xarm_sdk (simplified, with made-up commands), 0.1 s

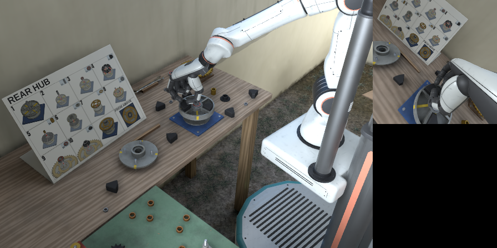R 445 329 84, -7 3 -100, 91 42 -5, 1, tips 25 53 154, 25 89 155, 9 62 106, -14 57 93, -30 55 84. Base. Camera -482 1052 957, 61 -47 -64, -62 -78 -1
arm.set_servo_cartesian([445.0, 329.3, 84.3, -177.0, -3.4, 114.7])
arm.set_gripper_position(7)
arm.move_thumb(24.6, 52.7, 153.8)
arm.move_index(25.1, 88.6, 155.4)
arm.move_middle(9.2, 61.6, 105.5)
arm.move_ring(-13.8, 57.2, 93.4)
arm.move_little(-30.0, 55.1, 84.4)
base.move(0.0, 0.0, 0.0)

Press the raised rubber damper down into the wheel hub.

arm.set_servo_cartesian([442.5, 327.6, 71.3, -176.8, -3.4, 114.6])
arm.set_gripper_position(0)
arm.move_thumb(24.6, 54.0, 154.7)
arm.move_index(25.0, 85.2, 156.9)
arm.move_middle(8.2, 61.7, 105.6)
arm.move_ring(-13.8, 57.2, 94.3)
arm.move_little(-30.0, 55.7, 84.7)
